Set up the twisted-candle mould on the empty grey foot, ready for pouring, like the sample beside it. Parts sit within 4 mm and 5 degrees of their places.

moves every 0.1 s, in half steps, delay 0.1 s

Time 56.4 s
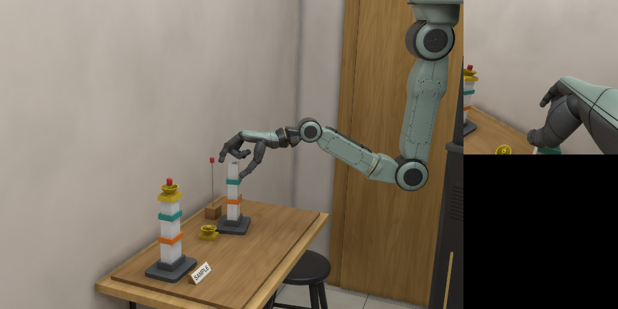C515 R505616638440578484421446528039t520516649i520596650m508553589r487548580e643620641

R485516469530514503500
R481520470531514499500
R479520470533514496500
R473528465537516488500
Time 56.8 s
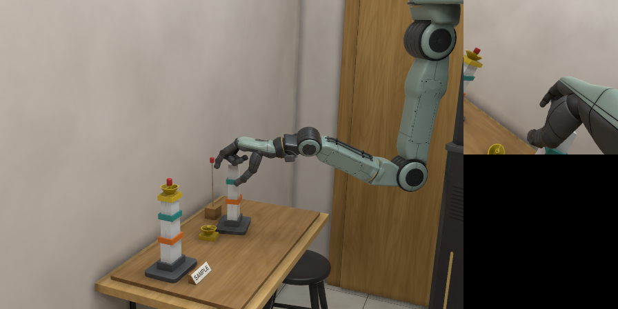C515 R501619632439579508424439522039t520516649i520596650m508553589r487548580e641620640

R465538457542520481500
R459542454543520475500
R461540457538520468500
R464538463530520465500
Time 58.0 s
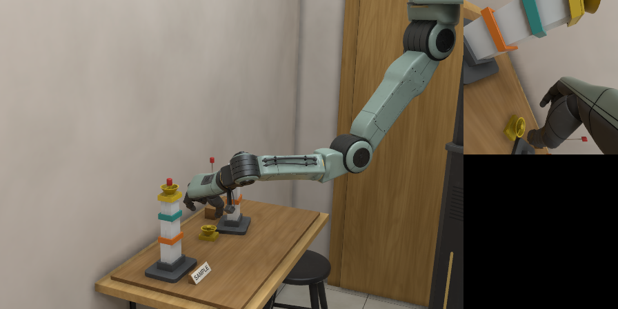C515 R484645616510581558405490530039t520516649i520596650m508553589r487548580e586594613

R495548517493508479500
R503540519
R506524515496502497500
R505510507
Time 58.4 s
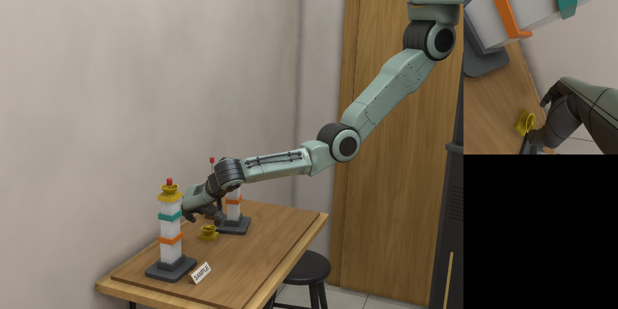C515 R484653619520580556406500534039t520516649i520596650m508553589r487548580e581589612

hold
hold
hold
hold
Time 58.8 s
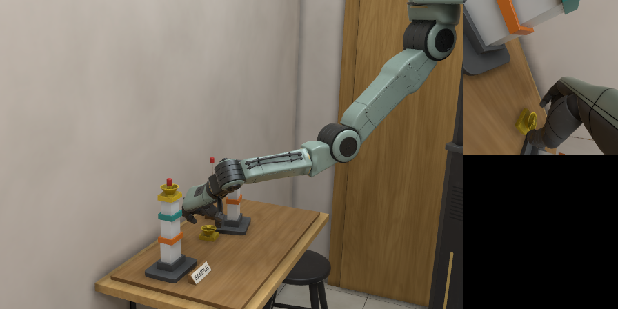C515 R484654619521581555406501534039t520516649i520596650m508553589r487548580e581590613

R502504502
R504522513
R507540521
R508548526500498500500
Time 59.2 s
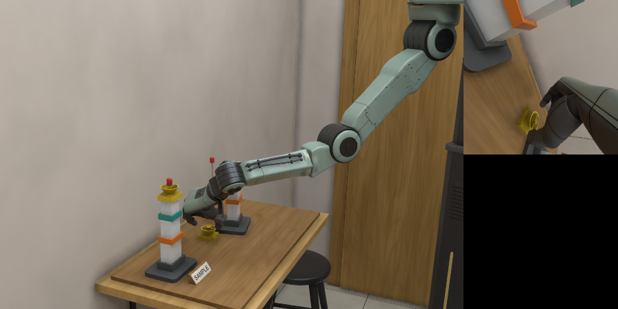C515 R485657621521581555406501534039t520516649i520596650m508553589r487548580e581590614

R506544523t500502500i500498500
R505532517t500505500i500495500
R505520509t500509500i500492500
R503510505t500511500i500490500
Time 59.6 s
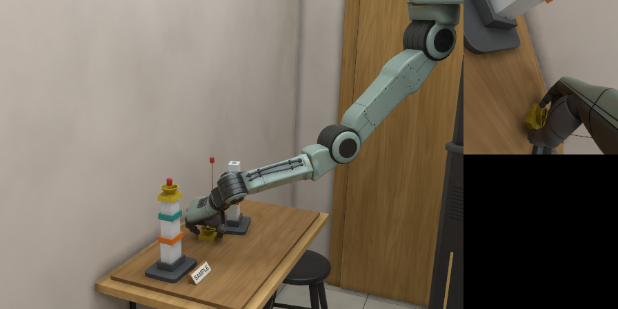C515 R486666625520581555406501533035t520519649i520593650m508553589r487548580e581591616

Rt500502500i500497500
Rt500506499i501492499m500500498r500501498
Rt501513497i502485497m500500496r500500496
Rt501517496i502483496
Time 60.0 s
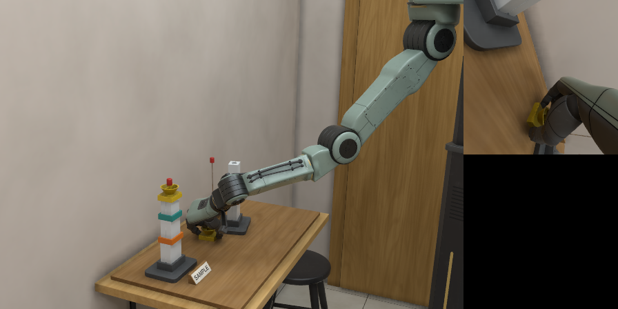C515 R486666626520581555406500533029t519523649i520589650m508553588r487549579e582592616

Rt501519496i502481496m500500496r500500496
Rm500500496r500500497
R500500500m500500496r500500497
Rm500500496r500501497
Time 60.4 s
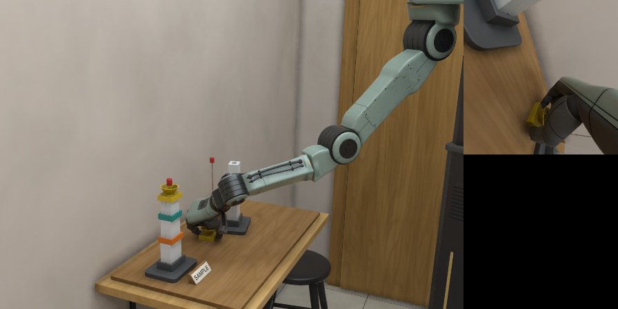C515 R486666626520581555406500533028t520523648i519588650m508553583r487549574e582592616

hold
Rm500500496r500501497
hold
R500498500m500501497r500501497
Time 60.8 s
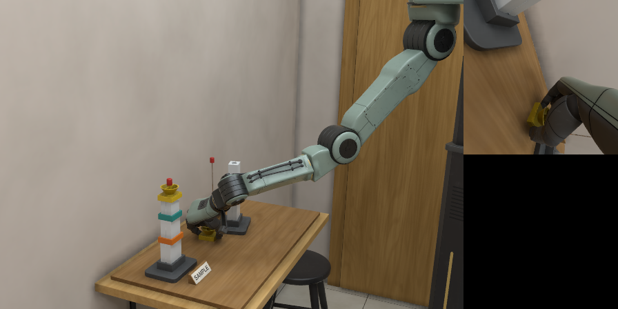C515 R486666626520581555406501533028t519523648i519588650m508553578r486550571e582592616

R500486500
R500472500
R502460500500494502500r500501499
R506452501500486502500
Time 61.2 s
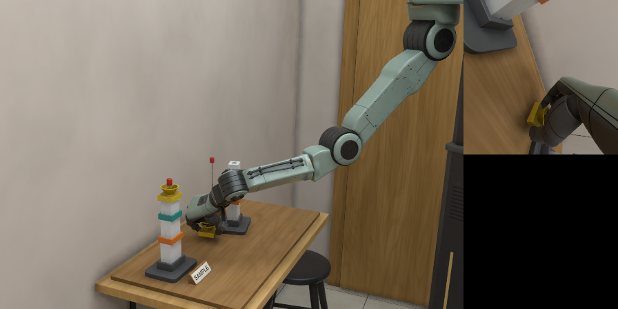C515 R486662626519581555405500533028t519523648i519588650m508554576r486551568e583593617

R508450503500482502500
R508448503499480504500
R510448504499476504500
R511448504499472504500
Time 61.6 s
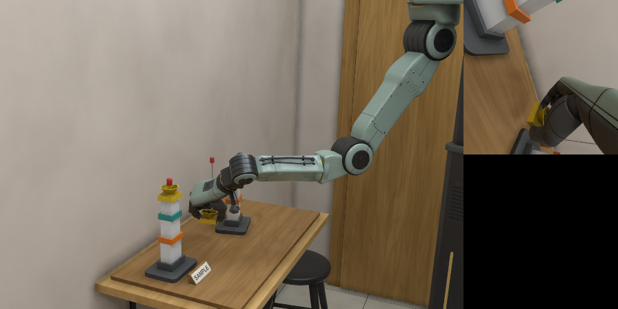C515 R487651626509582557402498518028t519523648i519588650m508554576r486551568e592601620

R515446507497470504500
R517440509495466503500
R517436509495464503500
R520430512495458503500
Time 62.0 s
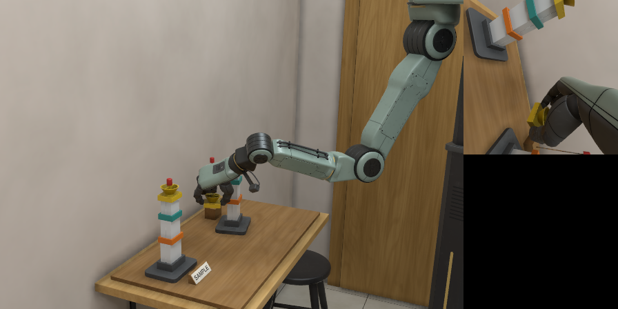C515 R490638627492583555400495493028t519523648i519588650m508554576r486551568e603609626

R522422512495452505500
R523418518493450505500
R523422522491450503500
R522428526492450501500
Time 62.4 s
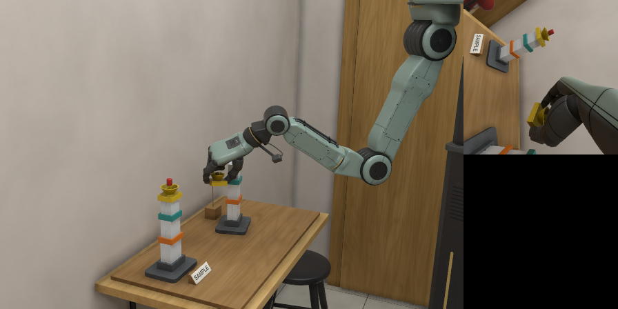C515 R494621630470585544410490458028t519523648i519588650m508554576r486551568e611613634

R523436530492450499500
R522442536492450499500
R523452544490452496500
R524462551490452496500
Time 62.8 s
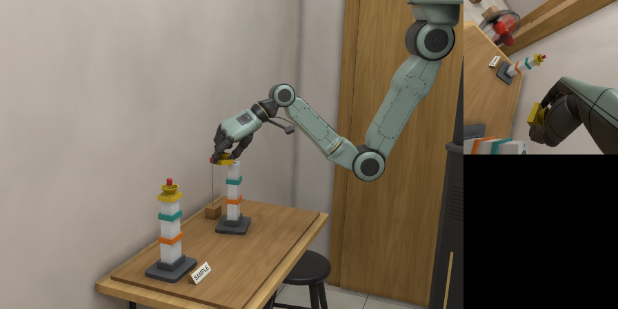C515 R499607636456586525432487428028t519523648i519588650m508554576r486551568e610613642

R523470557493448495500
R524480561493446493500
R521498556493452493500
R515520545493458493500
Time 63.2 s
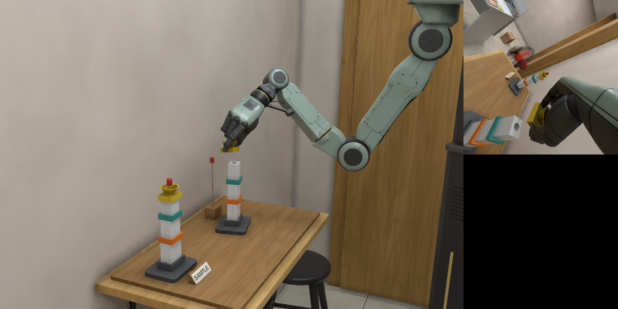C515 R504601647452588503465484408028t519523648i519588650m508554576r486551568e602609654

R507532528495472495500
R502532511
R502522500501498496500
hold
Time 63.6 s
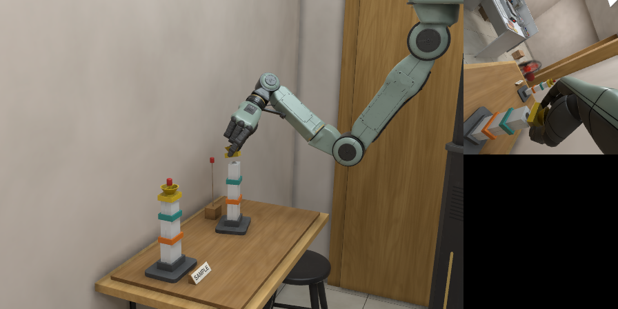C515 R506608651455589492480482404028t519523648i519588650m508554576r486551568e600606660

hold
hold
hold
R500500500
hold
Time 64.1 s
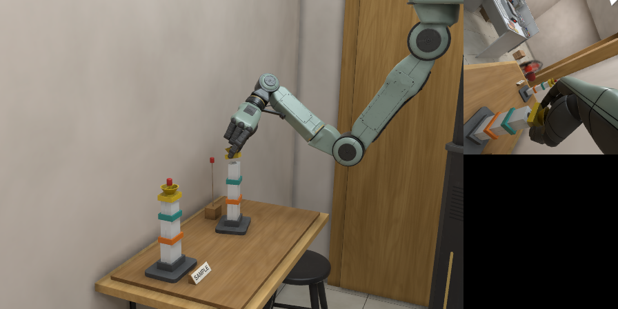C515 R506608651456589493480482404028t519523648i519588650m508554576r486551568e600606660

hold
R500506502500500502500
R500512502
R500514500500500502500
R502512500
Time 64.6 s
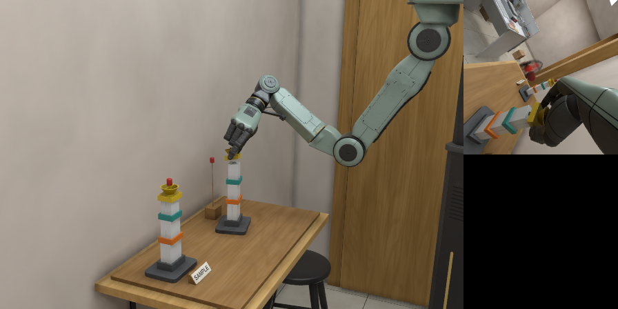C515 R506610651455589492480482404028t519523648i519588650m508554576r486551568e601607660

R508508499
R515504496502502502500
R515502496502502511500
R511504496503504521500
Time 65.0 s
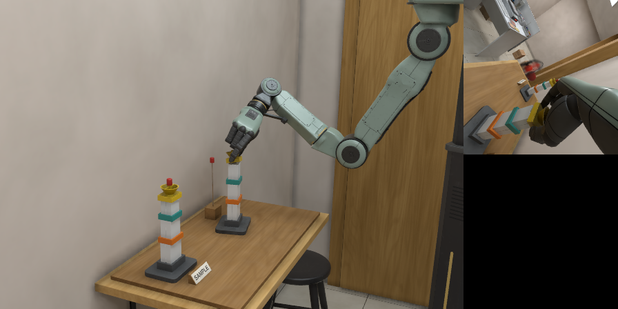C515 R507611651454589493480482404028t519523648i519588650m508554576r486551568e604608659

R509506497504504523500
R507506497504504523500
R501504492504502515500
R496502489503502505500
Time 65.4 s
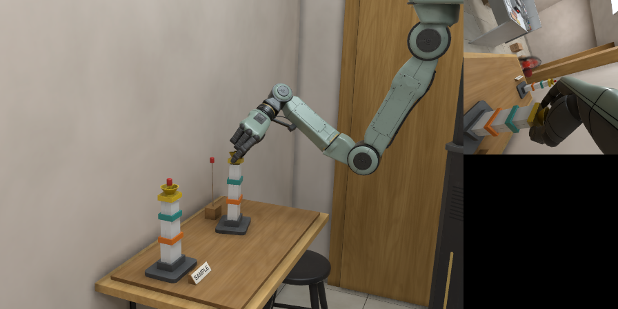C515 R509612651440580497480482404028t519523648i519588650m508554576r486551568e613613655

R492502488513500498500
R493504491523500496500
R497506493525500494500
R500508498519500495500
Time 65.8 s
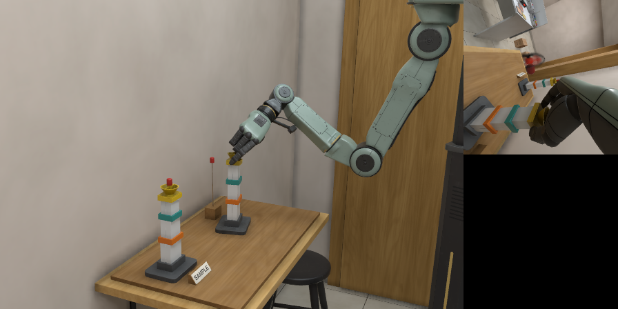C515 R507613649440579505480491402028t519523648i519588650m508554576r486551568e613613653

R500510500511500498500
R500512502
hold
hold
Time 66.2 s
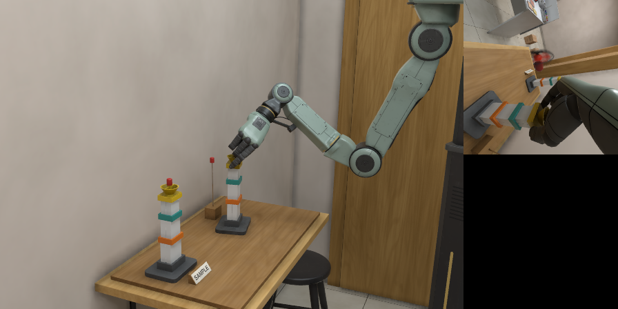C515 R507615649441580513480501402028t519523648i519588650m508554576r486551568e612613652

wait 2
Rt501509499i502491499
R502502500t501500500i500499500
Rt500499500i500501500
R502500500
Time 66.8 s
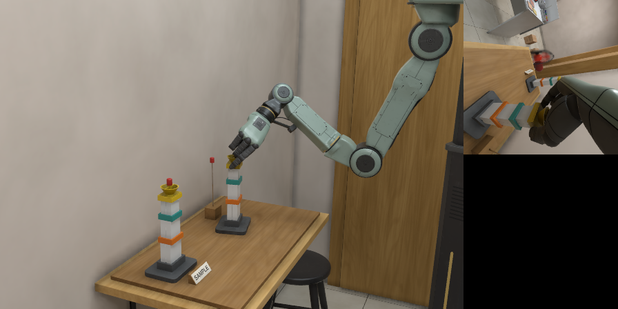C515 R508615649441580513480501402030t519522648i519589650m508554576r486551568e612613652

R508490499t500499500i500501500
R517478497
R521468493t500495500i500505500m500500501r500500501
R525466494t500494500i500507500m500499506r500498505
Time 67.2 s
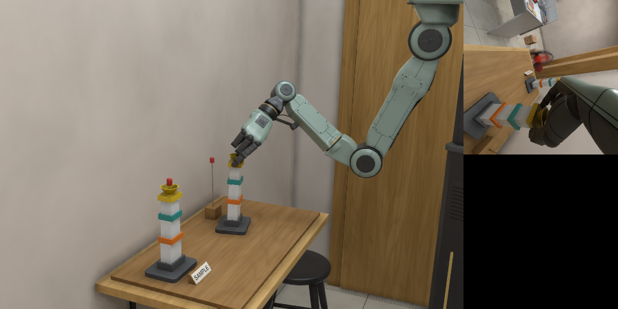C515 R510612648441580513480501402032t519521648i519590650m508554576r486551568e612613652

R521472495i500506500m500500507r500499506
R513482498m500500507r500499506
R504490499m500500507r500499506
Rm500499506r500499505
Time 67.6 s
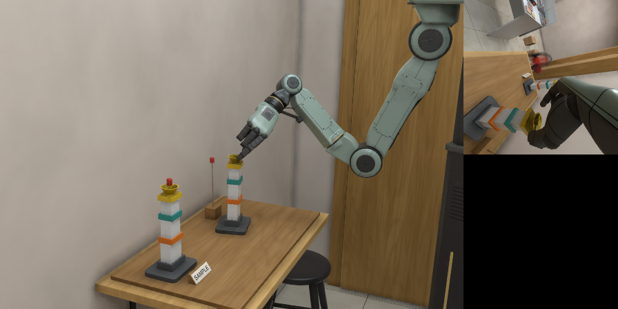C515 R514606648441580513480501402041t519515648i519597650m508553584r486550574e612613652

R500500500r500499504
hold
Rt500501500
Rr500500501
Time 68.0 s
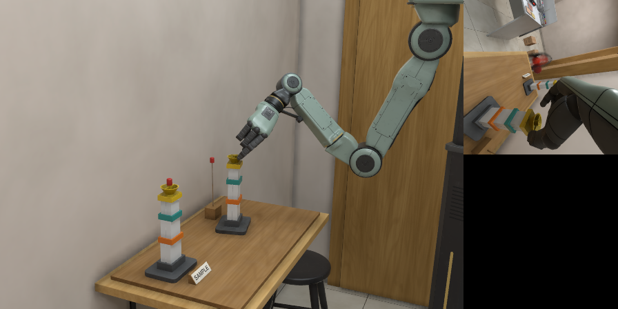C515 R514606648441580513480501402040t519515648i519597650m508552589r487549579e612613652

hold
hold
hold
R495490507500504500500t500502500i500498500
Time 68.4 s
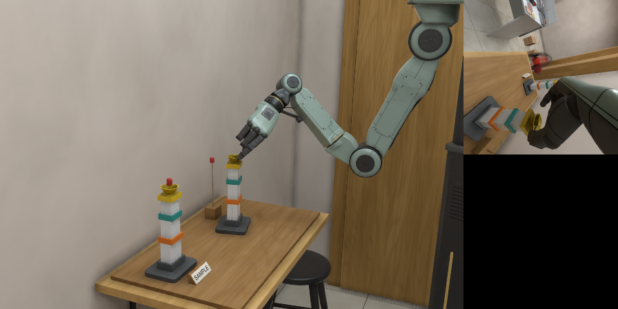C515 R514606648441580513480501402040t519516648i519597650m508552589r487549580e612613652

R485480516500508500500t500505500i500494500
R468472533498516498500t500509500i500491500
R451470549498526498500t500511500i500489500
R439482563498532498500t500510500i501489500
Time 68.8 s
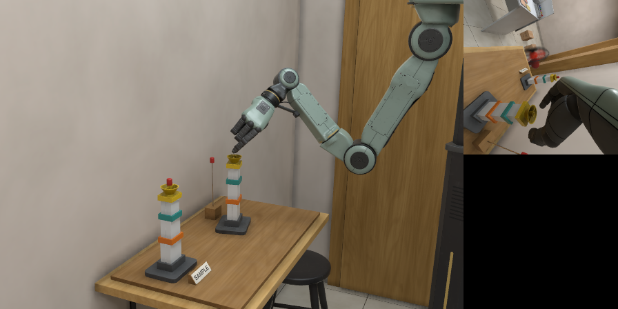C515 R509602653444581518471500404030t519522649i519590650m508552589r487549580e608611654

R434502566498534498500t500509500i500494500
R442522553500526498500t501502500i501495500
R457538535500516500500t500503500
R472534522t500501500i500496500
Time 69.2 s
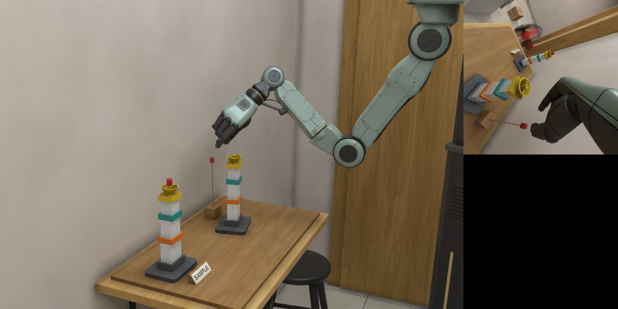C515 R495605667451582528450500413017t519530649i520581650m508552589r487549580e600607657

R486524510t501507498i501491498m500500498r500500498
R493512503t500501500i500499500m500500501r500499500
Ri500502500r500499500
Rr500500501
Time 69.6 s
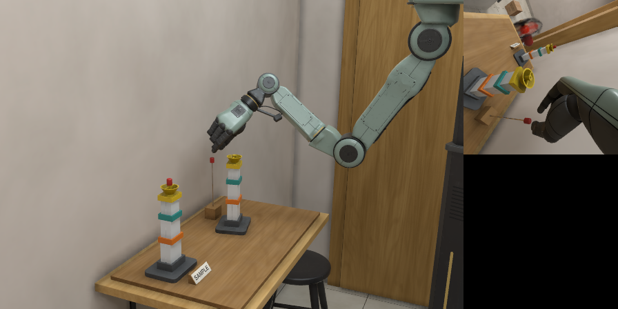C515 R493608668451582529450500414011t520534648i521577650m508552589r487548579e600607657

hold
hold
R491524507
R480546513t500503500i500499500
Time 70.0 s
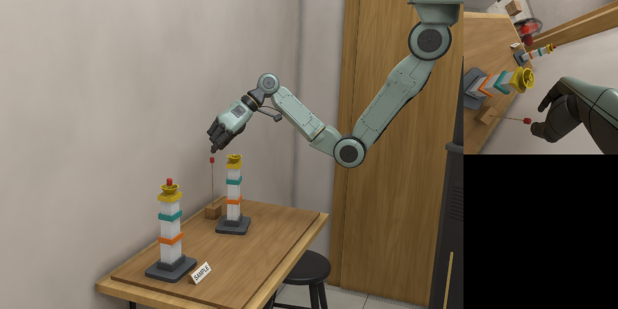C515 R493609668450582529450500414015t519532649i521579650m508552590r487548580e600607657

R480548513t500506500i500496500
R486534510
R495518505t500505500i500496500
Rt500504500i501496500
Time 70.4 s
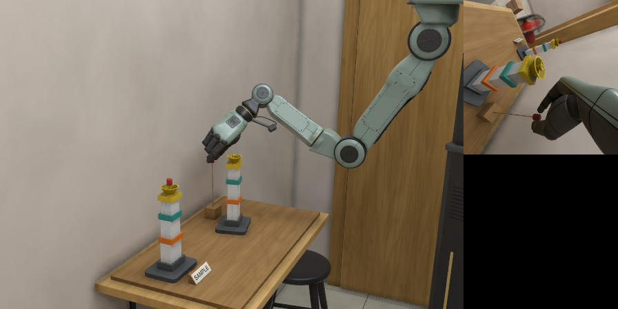C515 R489618671451582529450500414008t520537649i521576650m508552590r487548580e601607658

Rt500504500i501496500
Rt500504500i501496500
Rt500504500i500496500
Rt500503499i500497499m500500499
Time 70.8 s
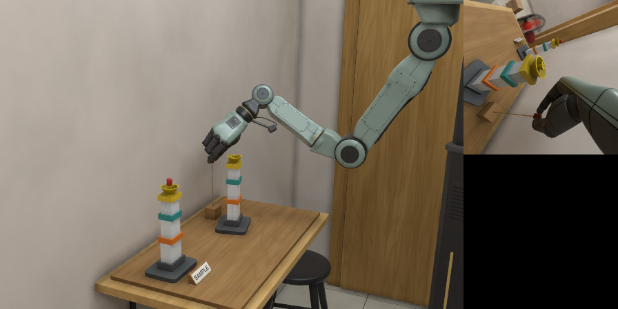C515 R489618671450582529450500414002t520541649i521572650m508552590r487548580e601607658

Rt501510496i501490496m500500497r500500497
Rt502518493i503483493m500499496r500500496
Rt502519493i503482493m500500496
Rm500500496r500500496
Rm500500496
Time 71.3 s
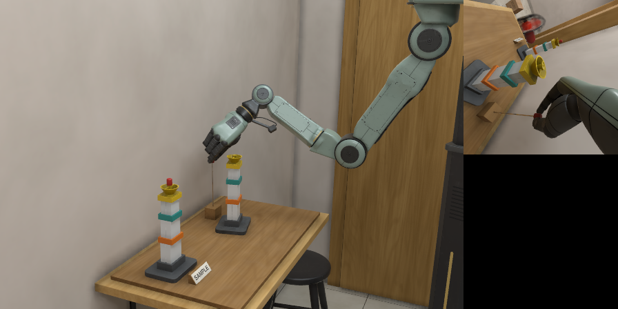C515 R489618671450582529450500414000t520543648i521571649m508552586r487548576e601607658

Rm500500496r500500497
Rm500500496r500501497
hold
R500498500m500500496r500501497
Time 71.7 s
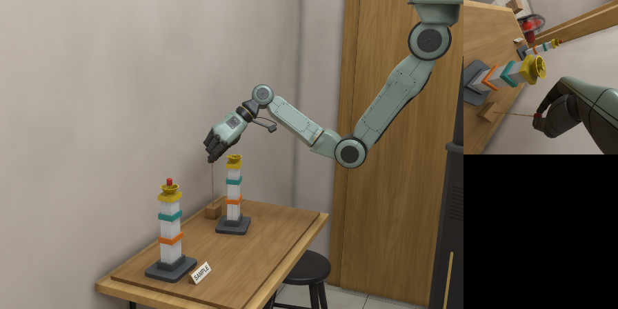C515 R489618671450582529450500414000t520543648i521571649m508552581r487549572e601607658

R500490500e498492500
R500478500m500501497r500501497e500478500
R500462500e500464500
R500452500e498456500
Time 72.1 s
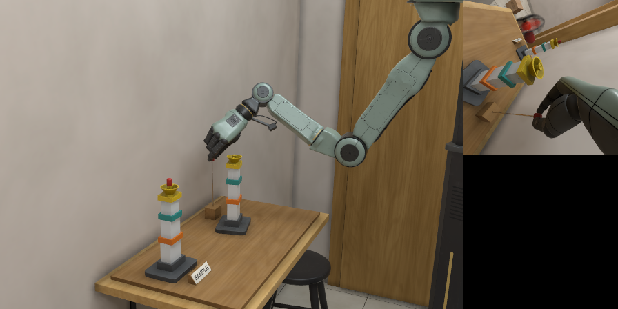C515 R489615671450582529450500414000t520543648i521571649m508553577r486550569e601605658

R500446500m500501499r500501499e496454501
R500452500e498458500
R500458500e498460500
R500462500e500462498
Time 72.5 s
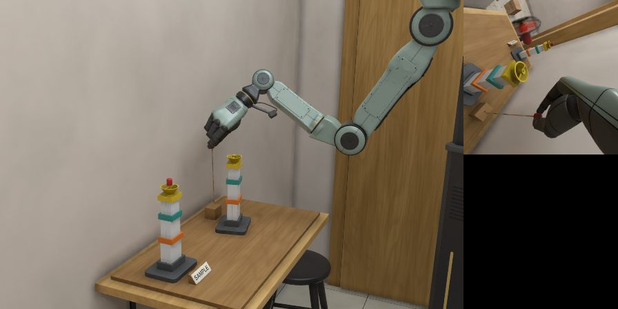C515 R489604671450582529450500414000t520543648i521571649m508554576r486551568e600596658

R500462500e500460498
R500460500e500460498
R500460500e500460498
R500470500e504462499
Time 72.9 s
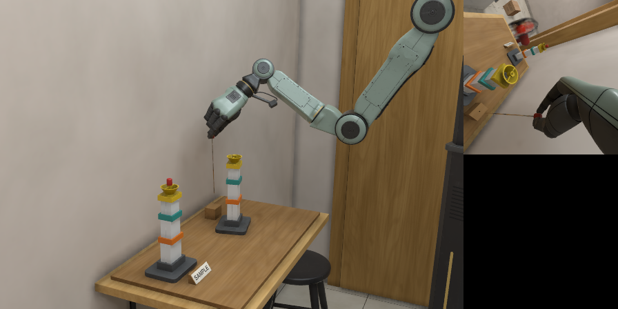C515 R489596671450582529450500414000t520543648i521571649m508554576r486551567e600587658

R500484500e505474497
hold
hold
R500500500
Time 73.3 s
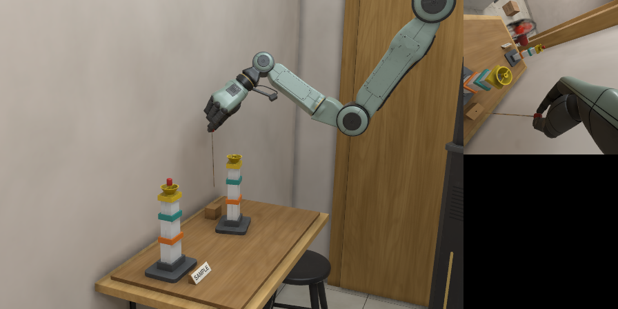C515 R489592671450582529450500414000t520543648i521571649m508554576r486551567e601581658

hold
hold
R503488496500502500500
R505474493500504500500
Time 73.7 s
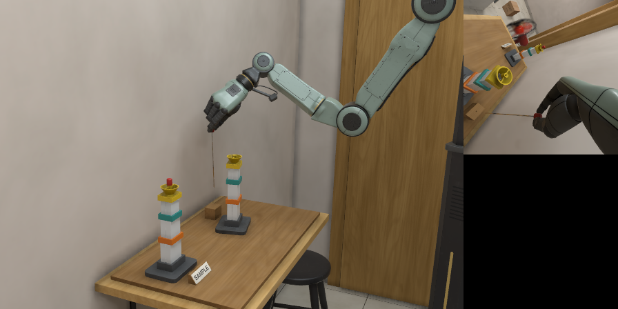C515 R489591671450582529449500414000t520543648i521571649m508554576r486551567e601581658

R511448486502510500500
R516420478502516500500
R519398473502520500500
R521388469502522498500
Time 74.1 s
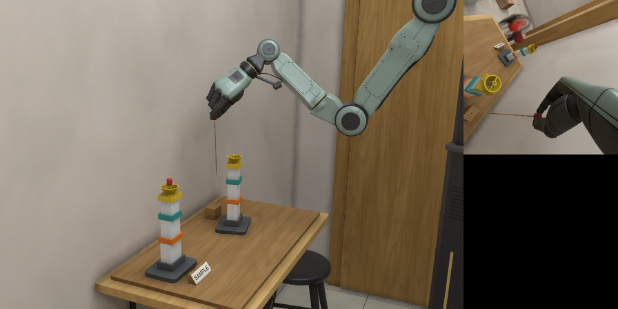C515 R492578667453581534442500419000t520543648i521571649m508554576r486551567e599581656

R522386467502526498500
R520388467502528500500
R520414469502528500500
R519452471502528498500
